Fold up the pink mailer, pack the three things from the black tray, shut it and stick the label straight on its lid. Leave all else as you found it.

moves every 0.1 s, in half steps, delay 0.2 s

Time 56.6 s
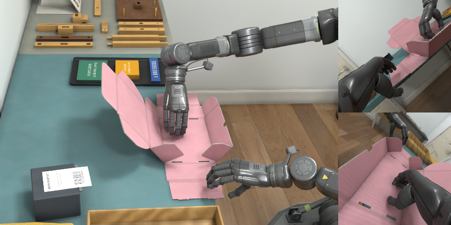C533 R519730583500600499508500400037t516523623i521574625m504576625r488578622l473580609e574689653 L543732515443582511580558485058t515489625i521416625m504417625r488416621l472414609e654702463

L482436509500502500500
L494412519500504500500e476450483
L497400535500506500500
L497400552498508499500
L495412570500508500500t499498500
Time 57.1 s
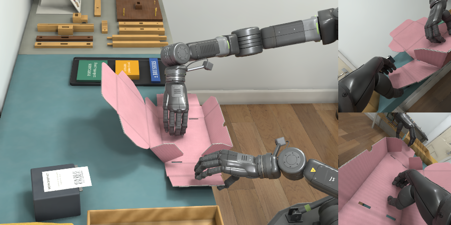C533 R519730583500600499508499400037t516523623i521574625m504576625r488578622l473580609e575689653 L537715518444582512580558484059t515491625i521416625m504417625r488416621l472414609e647694461

L494424585500504500500
L493442595500496500500
L491460600500488500500t501498500
L490494590500478500500e415542576
L492524578500472500500t502498500e430550582
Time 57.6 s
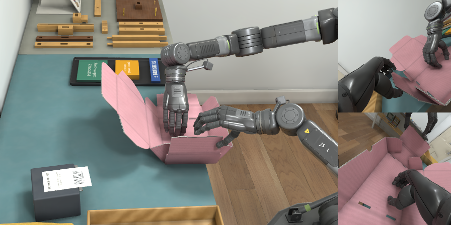C533 R519730583500600499508499400037t516523623i521574625m504576625r488578622l473580609e575689653 L536699537444582512580557483059t513490624i521416625m504417625r488416621l472414609e628696470

L494552566t502498500e462552567
L496568556500498500500e491546544
L499552534
L501528515t505504500
Lt505507500
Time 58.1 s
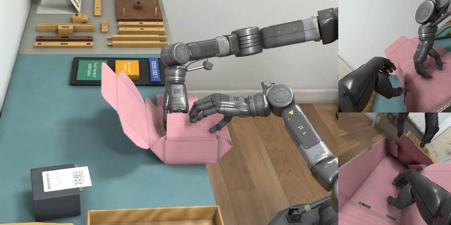C533 R519730583500600499508499400037t516523623i521574625m504576625r488578622l473580609e575689653 L534708555443582505581558493052t512483624i521416625m504417625r488416621l472414609e618707485

L498506499500502500500t506509501
L498474493499510496500t506510501
L499434485499518491500t506511501
L499414478498524487500t505508500
L498418476495528484500
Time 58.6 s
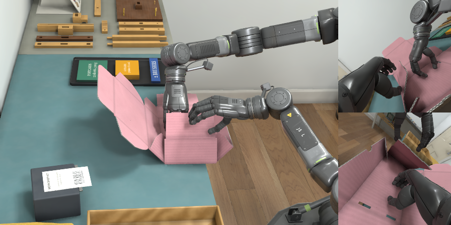C533 R519730583500600499508499400037t516523623i521574625m504576625r488578622l473580609e575689653 L534705554445583507582556488058t516490624i521416625m504417625r488416621l472414609e617702482

L496430473494528481500t501501500
R504514506 L496440475494528479500t499498500i500502500m500502500r500502500l500502500
R504482512502506501500t499494501i500503501m500501501l500501500 L491470490492528480500t497495500i500503500m500501500e489446490
R506440519500516500500 L485502507489528482500t498483499i500508500m500504499r500503500l500503500
R508402526497524501500t500492500i500507500m500505500r500505500l500505500e499464552 L483516518489528482500t498497500i500502500m500502500l500501500
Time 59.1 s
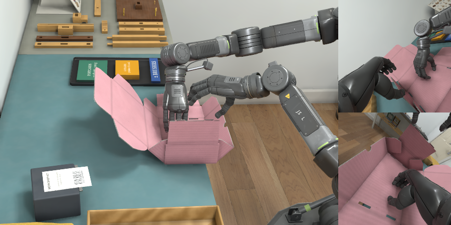C533 R519730583500600500508500400039t516522624i521575625m504577625r488578622l473580609e575688655 L533686548462591515584541465061t518494624i521417625m504418625r488417621l473416609e614684475

R512396534497530501500t500497500i500502500m500501500r500501500l500501500e501462558 L487520521489528482500t499497500i500501500m500503500r500503500l500502500
R518420540496534501500t500495500i500505500m500505500r500504500l500503500e511478565 L487522519489528483500t499495500i500504500m500502500
R520448545493536502500m500503500l500502500 L486526516488530485500t499499500i500501500m500501500
R524468548490536503500t500497500 L484530516489530488500t500496500i500502500m500502500r500501500l500501500
R525478549488538504500 L486532516491532490500t500501500i500499500r500501500l500502500
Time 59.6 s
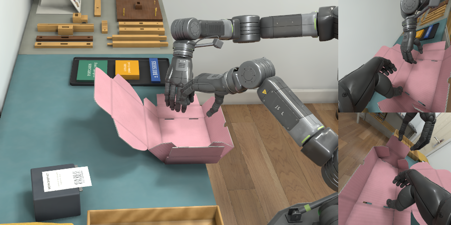C533 R521709592498600498482498402054t515513624i521582626m504581626r488582622l473584609e577682672 L529692552482597513577522441045t515483624i521424625m504421625r488421622l472419609e607680481

R528486548488538504500 L488536515490532492500l500501500
R529486546488536504500 L489538513491532495500
R530488542487534506500 L490538511491534495500
R533494539487536508500 L490540509493534496500
R536498531486534510500 L490542509492534497500
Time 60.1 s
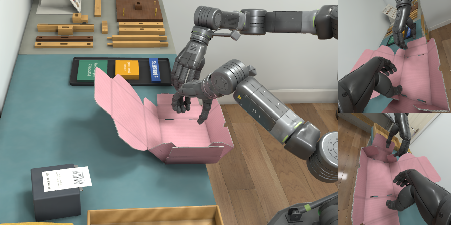C533 R528704604492599489451486414057t515511624i521583626m504583625r488583622l473585609e588685691 L525702556493599508558510419045t515483624i521423625m504423625r488422622l472420609e600681490

R538502524485532514500 L492544510494534498500
R540506518483530518500 L492542510494534498500
R544508515483528519500 L490544509492534497500
R545508511483526519500 L493552508492532497500
R543508511482526521500 L495562509494528498500
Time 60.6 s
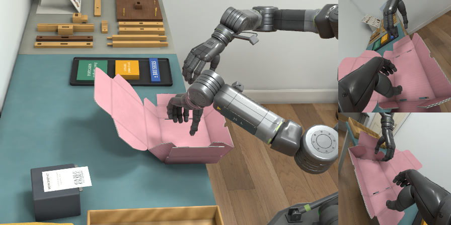C533 R537705611474595480431467435057t515511624i521583626m504583625r488583622l473585609e602689705 L523713558498600503529504404045t515483624i521423625m504423625r488422622l472420609e594682501

R541512510481526523500 L497568503496516499500
R538520511484526522500 L500564500
R518548508488518515500e543544504 L501548496
R493576502495510509500e532544494 L501530498e501510503
R487564500 L501516498
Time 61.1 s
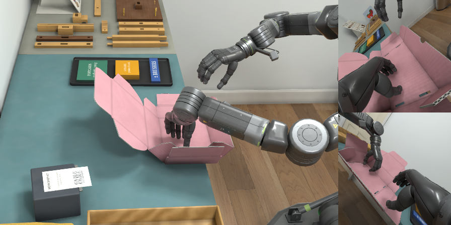C533 R546711614451583473427444460057t515511624i521583626m504583625r488583622l473585609e616699710 L522730560500600500513500401045t515483624i521423625m504423625r488422622l472420609e593688508

L501516498500500500500
R499502497500500500500 Li499499501m500499501
R499498497 Lt499499501
R496498499 Li499498501
R472500497
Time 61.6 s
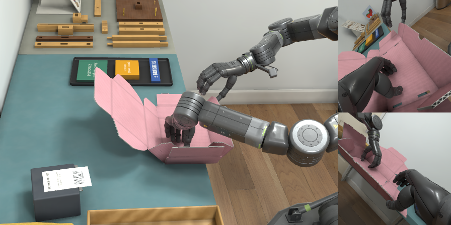C533 R545719614449582474427443462057t515511624i521583626m504583625r488583622l473585609e618703708 L521730560500600500513500401045t516485624i521424625m504424625r488422622l472420609e593687508

R444500491 L501518496m500498500
R430488482 Lt499499500i500497500
R431474472
R449466453 Lt499498500
R474466434t500502500
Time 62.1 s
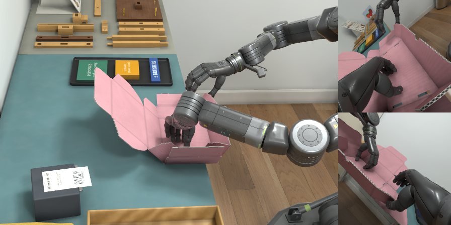C533 R531717611449582474427443462059t515509624i521583626m504583625r488583622l473585609e610705702 L521730560500600500513500401046t516484625i521424625m504422625r488422622l472420609e592687508

R501472424e451516439 Lt498498500
R520482424t501503500 Li499497501
R519490450t502503500
Li499497501
Li500496500m500501500
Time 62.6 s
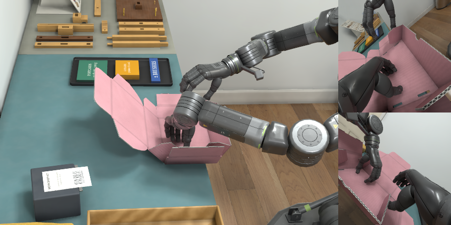C533 R531711594449582474427443462057t514511624i521583626m504583625r488583622l473585609e599709688 L521730560500600500513500401046t516484625i521423626m504422625r488422622l472420609e592687508

R495500502
R463510517503506492500t502501501
R424518537506514483500t502500501
R417524556508522477500 Lt497499500
R435524566509524474500t500499500
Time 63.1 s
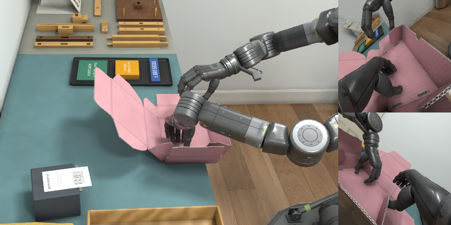C533 R523713598453585478422448464056t516512625i521583626m504583625r488583622l473585609e597707687 L521730560500600500513500401046t516483625i521423625m504422625r488422622l472420609e592687508

R455520569510526472500e482472504
R466514569508528471500e482470502
R472510562507526473500e482474498
R470506557507524473500 Lm500501500
R448512541505518480500
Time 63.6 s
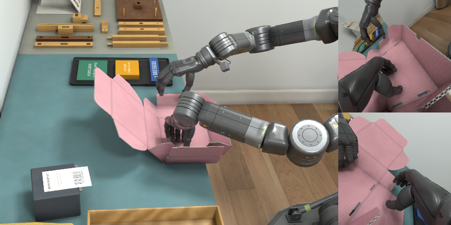C533 R511719618475597495405475483057t516511625i521583626m504583625r488583622l473585609e592700687 L521730560500600500513500401046t516484625i521423625m504422625r488422622l472420609e593687508

R426518519504512489500
R442532484 Lm499501500
R474540457 Lt496499499
R521524458
R554496472
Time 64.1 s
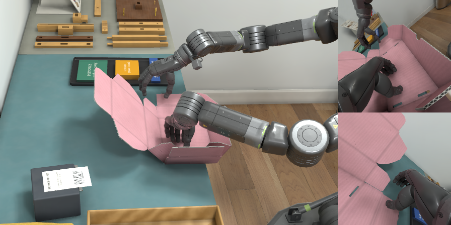C533 R499726618483599498402483490057t516511625i521583626m504583625r488583622l473585609e585699677 L521730560500600500513500401046t516484624i521423625m504423625r488422622l472420609e592687508

R570474480500500500500
R570468473i501497500
R553464457e491492490 Lt497498501m501500501
R532464437
R510474421i501498500 Li500496501
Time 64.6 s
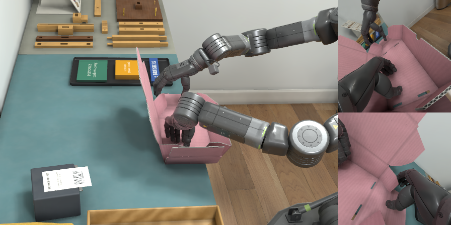C533 R514721611483598498402483491057t516511625i521583625m504583625r488583622l473585609e587701678 L521730560500600501513501401046t515484624i521423625m504423625r488422622l472420609e593687508

R494486420
R491494446 Lm500499500
R496496480 Li500499501
Ri500501500
R501498503
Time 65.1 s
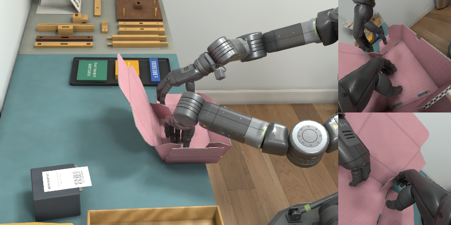C533 R514717596483599499402483490056t516511625i521581625m504583625r488583622l473585609e581699666 L521730560500600500513500401046t515483625i521421626m504423626r488422622l472420609e592687508

R507478504498496506500 Lt496498499i500499500
R514456507498492512500i500501500 Li500500499
R521442513499490515500i500502500
R527442520499490515500e507484541
R530458548496488518500e528492573 Li500501500
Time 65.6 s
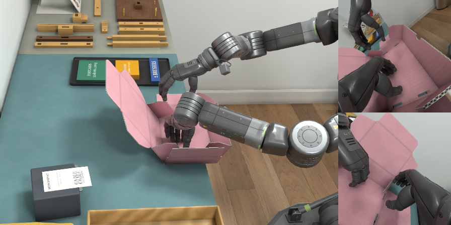C533 R517710597476597497404476486057t516511625i521583625m504583625r488583622l473585609e582698670 L521730560500600501513501401047t515484624i521421625m504423625r488422622l472420609e593687508

R532480579495484521500e557504606
R536500597495484521500e582508623 Li500502500
R540514598494484523500i500499500e601500626
R542536588494484523500 Li500502500
R544556574493486521500 Li500502500
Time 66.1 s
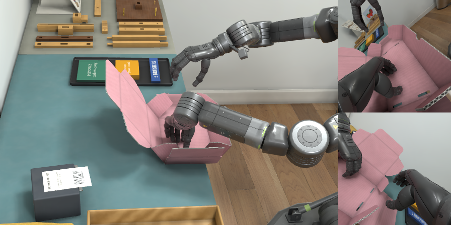C533 R525705617459590488413457475057t516511625i521583625m504583625r488583622l473585609e598698697 L521730560500600500513500401047t515484624i521421625m504423625r488422622l472420609e593687508

R544570562494490519500 Li500503500
R543576553495490515500
R529554531497494509500 Lt497496500
R512520508499498504500
hold
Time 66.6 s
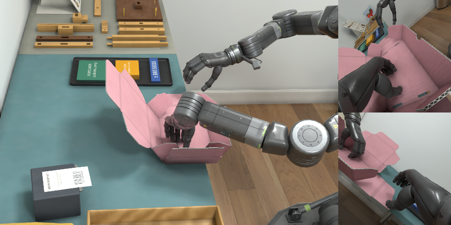C533 R535721633446582479424442470057t516511625i521583625m504583625r488583622l473585609e624696715 L521730560499600500514500401047t515485624i521422625m504423625r488422622l472420609e593687508

R499500497 Li500503500m500499500
R499504497
R499532497 Lt497496500i501504500
R497560497
R478558497 Lt497495500
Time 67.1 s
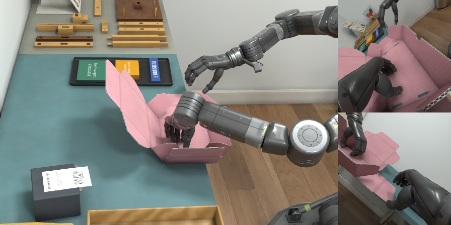C533 R535724632446582479424442470057t516511625i521583625m504583625r488583622l473585609e625698714 L521730560499600500513500401047t515484624i521422625m504423625r488422622l472420609e593687508

R457532496 Li500504500
R455498495
R468468493
R482436490500498500500e468464506
R495416484500496500500
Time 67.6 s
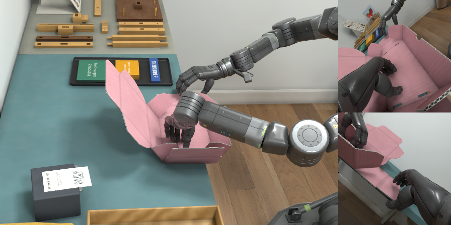C533 R526728631447582479424443470058t516510625i521583625m504583625r488583622l473585609e621703710 L521730560500600500513500401047t515484625i521423625m504422625r488422622l472420609e592687508

R503404467500494500500t499501499
R505404449500492500500t499502499 Lt498494499
R507410430500492500500
R506422420
R508440416498504499500t500502500
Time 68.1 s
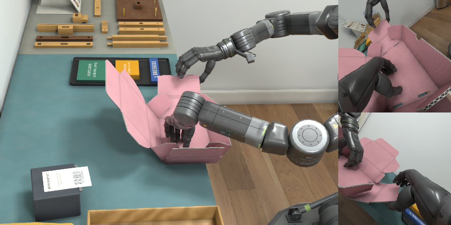C533 R527704619448582476426442466058t514510624i521583625m504583625r488583622l473585609e610695708 L521730560499600500513500401045t514483624i521423625m504422625r488422622l472420609e592687508

R506456420494516498500e429524423
R506474447491526497500
R502486475487532495500t502502501 Lt500498500
R501496496483534494500
R501500503482534492500i500501500r500501500l500501500 Lt500499501
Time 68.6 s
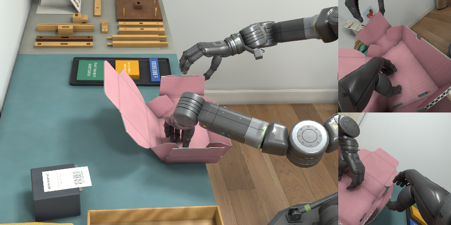C533 R528696606446582479420443482057t514510624i521583625m504583625r488583622l473585609e595701691 L521730560500600501513501401044t514481624i521423625m504422625r488422622l472420609e592687508

R502504507482534492500t502501500
R503506510479532488500t502499500i500502500m500502500r500503500l500502500 Lt501499501
R505510510476520483500t503498500i500502500 Lt501500500
R505514510473508480500t502497500r500501500 Lt501501500
R505516510474494478500t502493500i500504500m500504500r500503500
